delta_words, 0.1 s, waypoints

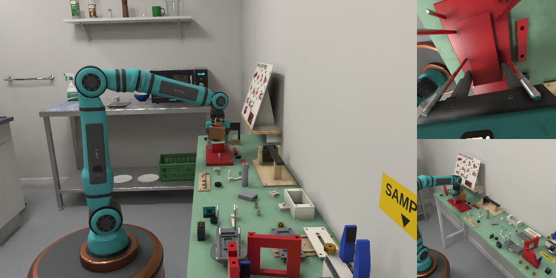R 34 445 1489, 0 100 0, 100 0 1, 65. Camera 490, -1 26 96, 100 3 0

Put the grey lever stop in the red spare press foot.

R right 1 up 40 near 6 tipaway 0
